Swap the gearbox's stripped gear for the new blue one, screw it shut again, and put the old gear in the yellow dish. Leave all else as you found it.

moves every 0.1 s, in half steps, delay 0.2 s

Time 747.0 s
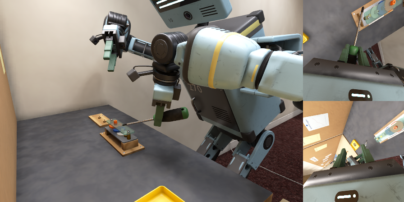C515 R465509406496569428503572569046e458485521 L503550381485595528517475595026e573515320

L529514495494534513500
L528514497494532513500
L530516498493532514500
L531518497494534516500
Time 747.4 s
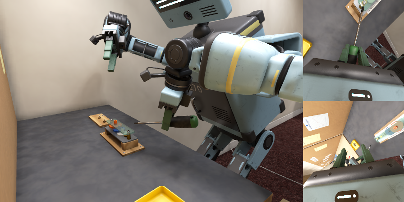C515 R465509406496569428503572569046e458485521 L510553380482594527543483589026e581517319

L531522497496534514500
L529528495494532513500
L528540497494532513500
L526552498495528511500
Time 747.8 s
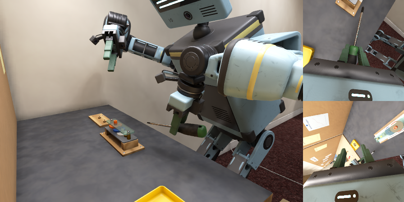C515 R465509406496569428503572569046e458485521 L517558379478594528565493575026e591518318

L516564498496516507500e525508502
L506570499499506502500
R500500500 L500556500
L500538500
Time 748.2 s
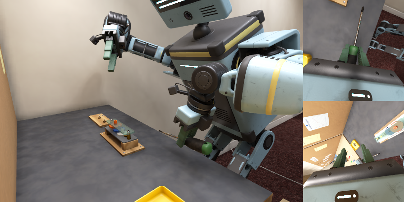C515 R465509406496569428503572569046e458485521 L521571379477593528577500563026e597521319

L500518500
hold
hold
L500500500
